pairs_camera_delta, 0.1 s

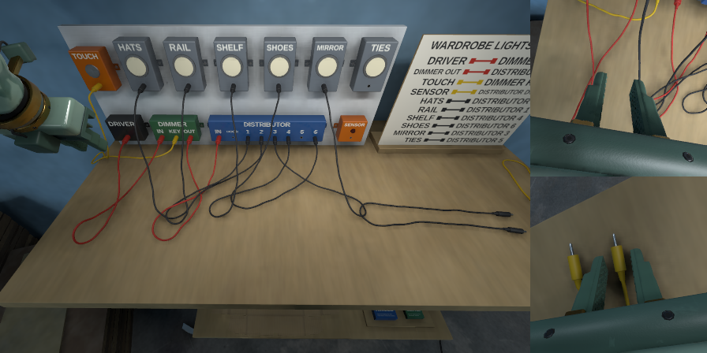R 634 166 476, -10 96 27, -98 -14 15, 26. L -319 -59 435, -1 24 97, 100 1 1, 27. Base. Head 0 45. Camera 469, 0 -71 -71

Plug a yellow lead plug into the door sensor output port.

R: position x=+0 y=-1 z=+0 grip=-26 | L: position x=+0 y=+0 z=+0 | base forward=+0 left=+0 turn_left=+0.0
